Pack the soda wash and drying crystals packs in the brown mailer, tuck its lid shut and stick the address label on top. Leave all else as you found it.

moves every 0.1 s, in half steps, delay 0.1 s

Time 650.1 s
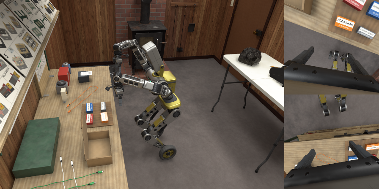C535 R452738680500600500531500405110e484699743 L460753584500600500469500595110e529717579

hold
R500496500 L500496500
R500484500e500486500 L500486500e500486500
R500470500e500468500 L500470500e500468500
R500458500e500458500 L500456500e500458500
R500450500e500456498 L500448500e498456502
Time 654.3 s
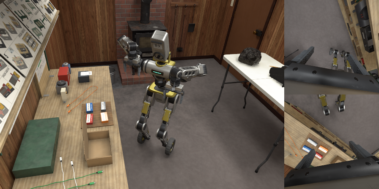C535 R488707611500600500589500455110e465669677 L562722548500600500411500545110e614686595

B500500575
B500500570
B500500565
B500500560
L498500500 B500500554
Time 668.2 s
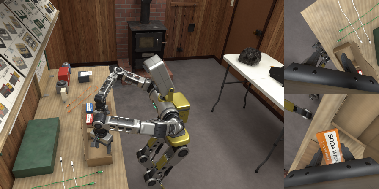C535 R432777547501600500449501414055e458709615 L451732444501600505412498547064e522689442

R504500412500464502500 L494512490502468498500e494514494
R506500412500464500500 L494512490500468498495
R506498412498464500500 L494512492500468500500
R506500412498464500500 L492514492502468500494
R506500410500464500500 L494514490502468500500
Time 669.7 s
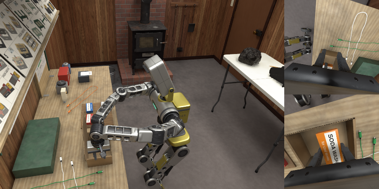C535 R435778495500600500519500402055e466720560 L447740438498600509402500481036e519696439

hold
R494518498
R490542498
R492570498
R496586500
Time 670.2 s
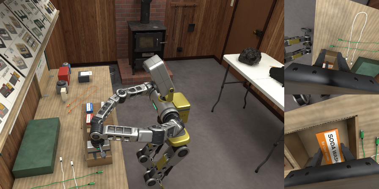C535 R434784495500600500518500402055e466723559 L447739437498600509402500481036e519696439

R500580500
R500562500
R500542500
R500530500
R500516500
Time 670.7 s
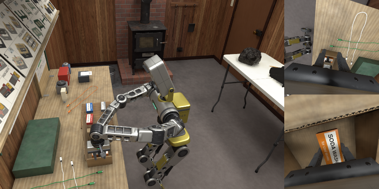C535 R433801495500600500519500402055e467733558 L447739437498600509402500481036e519696439

hold
hold
R500500500500500500516
hold
hold
hold
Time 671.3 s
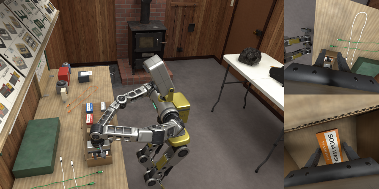C535 R433803495500600500519500402071e467735557 L447739437498600509402500481036e519696439

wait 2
R500480500
R502458500
R504430502500502500500
R508412502500506500500
R509406510500516500500
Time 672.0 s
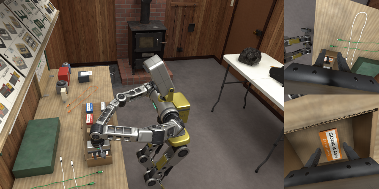C535 R434794495500600500518500402071e466730559 L447739437498600509402500481036e519696439

R511414525500526500500e486436537
R499444558500532500500e473444569
R490476588500534498500e465460594
R485496603500534498500
R483500607500534498500
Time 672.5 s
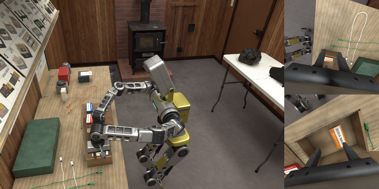C535 R434776507499600500495500400071e460715574 L447740437498600509402500481036e519696439

R483502607500532498500
R483502607500532500500
R483502607500532500500
R481500607502534498500
R479502605502534498500e510492583
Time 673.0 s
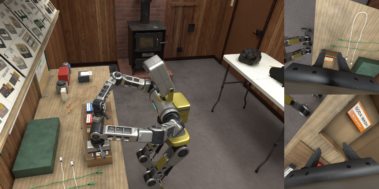C535 R430776535499600499465499406071e456711602 L447739437498600509402500481036e519696439

R477504603500532500503e514496581
R471504603500532500500e518498577
R467508603502532500504
R461508598502532500500
R457510596500532498503
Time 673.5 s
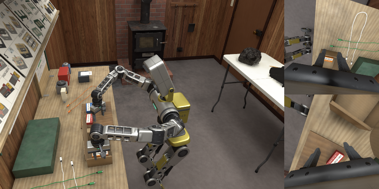C535 R423777563500600500438500422076e460710624 L447739438498600509402500481036e519696439

R453514596500534498500
R449516594500534500504
R445514591502532502500
R445514591502532500503
R447514592500532500500e503512512
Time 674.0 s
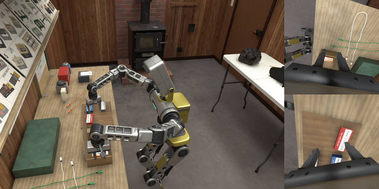C535 R410781589500600500417500445083e464715635 L447739437498600509402500481036e519696439

R447514592500532500503e502512506
R450514588500530502500e496514500
R452514580502528502500
R463510562502522500500
R476506541500516500500
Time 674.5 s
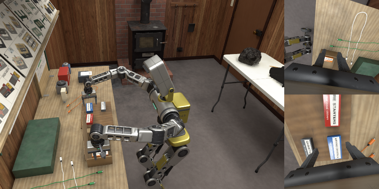C535 R396785613500600500404500471089e463719636 L447739437498600509402500481036e519696439

R487502521
hold
hold
hold
hold
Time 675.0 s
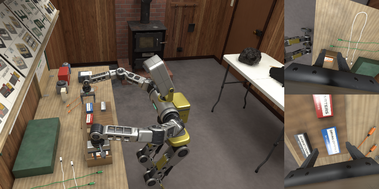C535 R392785619500600500402500478089e462721635 L447739437498600509402500481036e519696439

hold
R500518500
R500536500
R500554500
R498560498
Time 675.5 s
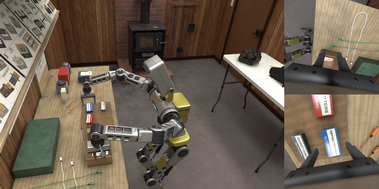C535 R392790619500600500402500478089e462723635 L447739437498600509402500481036e519696439

R500554500
R500538500
R500520500
hold
hold
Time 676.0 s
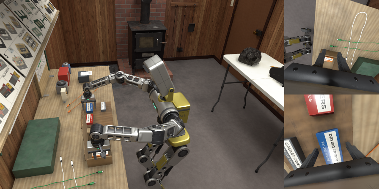C535 R392801619500600500403500478089e461728633 L447739437498600509402500481036e519696439

R500500500500500500460
R500500500500500500460
R500500500500500500460
R500500500500500500460
R500500500500500500490
R500500500500500500490
R500500500500500500490
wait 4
R500480500
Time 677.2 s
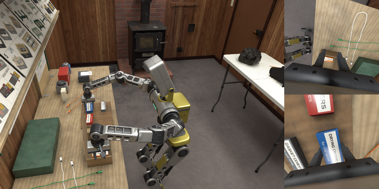C535 R392801619500600500403500478056e461728633 L447739437498600509402500481036e519696439

R500456500500498500500
R500428500500490500500
R502410498500480500500 L500500500
R509412486500470500500
R518428469502466500500
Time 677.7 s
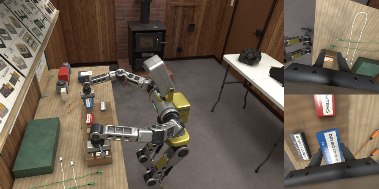C535 R392787618500600500404500470056e462722635 L447739437498600509402500481036e519696439

R533456444502464500500e510464506
R544480422500464500500
R552494410498462498500
R555498409498462498500
R555498407500464500500
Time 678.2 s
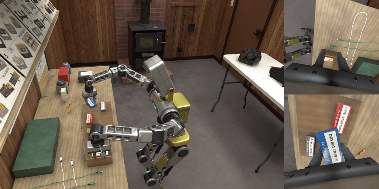C535 R402777602500600500420500440056e465715637 L447739437498600509402500481036e519696439

R553498406500464500500
R553498406500462498500
R553500406500462498500e488484465
R549500404498464500500
R543498402498464500500
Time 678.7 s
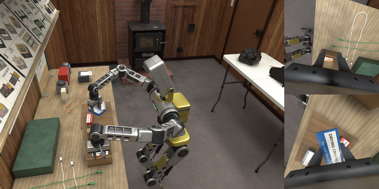C535 R416777577500600501445501416056e463712631 L447739438498600509402500481036e519696439

R539500400500462500500
R533500397500462500500
R527500395500462500500
R521502395500464500500e484500413
R517502395498464500500e488504409
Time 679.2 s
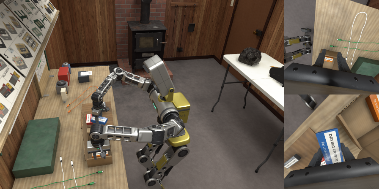C535 R426777550500600501478501403056e457711614 L447739438498600509402500481036e519696439

R513502395498464500500e495508406
R511502398500464500500
R511500404500466500500
R510500426498474500500
R506500450498484502500
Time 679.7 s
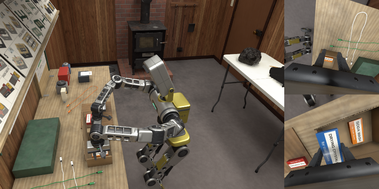C535 R430777522501600501511501401056e456714588 L447740437498600509402500481036e519696439

R503500476500492502500
R500500492
hold
hold
R494518500
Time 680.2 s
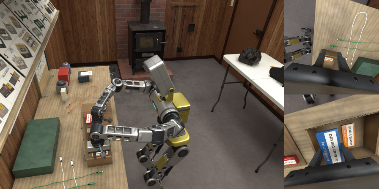C535 R431777515500600500519500402056e457715582 L447739438498600509402500481036e519696439

R490542500
R492570500
R498586500
R500580500
R500562500
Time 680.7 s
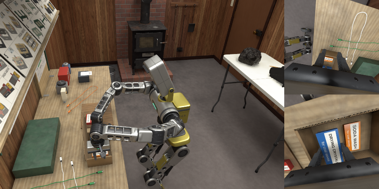C535 R430791515500600501519501402056e456723580 L447739437498600509402500481036e519696439

R500544500
R500530500
R500516500
hold
hold
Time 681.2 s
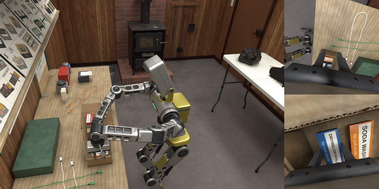C535 R429802515500600500519500402056e456729579 L447739437498600509402500481036e519696439

R500500500500500500517
hold
hold
hold
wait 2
R502480500
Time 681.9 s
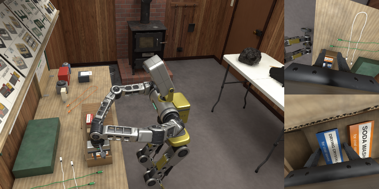C535 R429803515500600500519500402073e456729579 L447739437498600509402500481036e519696439

R502458500
R504434500498502500500
R508420500498508498500e502452510
R510420500496518494500e503454514
R512432501494528490500e503462514
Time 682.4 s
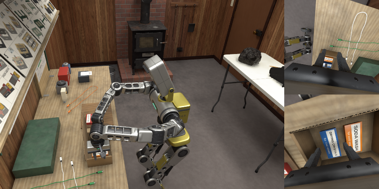C535 R430790515500600499516499401073e456721581 L447739438498600509402500481036e519696439

R510444508495532488500e501474524
R505450518493534490500
R498462534493534490500
R490470546493534490500
R487476551493534488500
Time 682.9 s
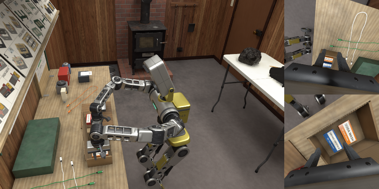C535 R432775519508599492487493401073e456714590 L447739437498600509402500481036e519696439

R487478553493534488500
R487478553493534488500
R487476551493534490500
R487476551494534490500
R487476551495534488500
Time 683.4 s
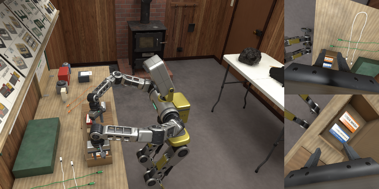C535 R429768533514597481455489411073e456713607 L447740438498600509402500481036e519696439

R487476551493534488500
R485476551493534490500 L498500502
R486478549493534490500e516492551 L488502509
R482478547493534490493 L475508519
R474480537493534488500 L458512530
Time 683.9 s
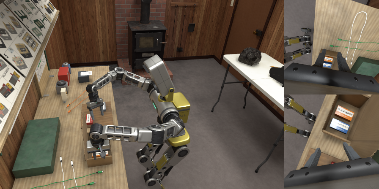C535 R425762547516594469428490431073e459712622 L446740438498600509402500481036e518696439

R465480522493534488490 L444516539
R454484506494534490500 L434518545
R446488495494534490488 L430520549
R440488489493534490500 L432518547
R441488487493534490493 L440516543
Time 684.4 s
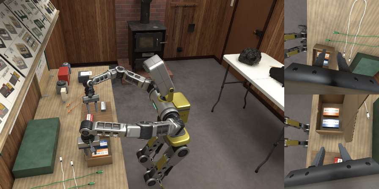C535 R415757552514590459409495458043e459712624 L431744449498600509402500481036e503700451

R449490487494530492500 L454512532
R458492490494524494500 L469508521
R476496493 L486504509
R492500498500504500500 L496502504e485512525
Le491508512
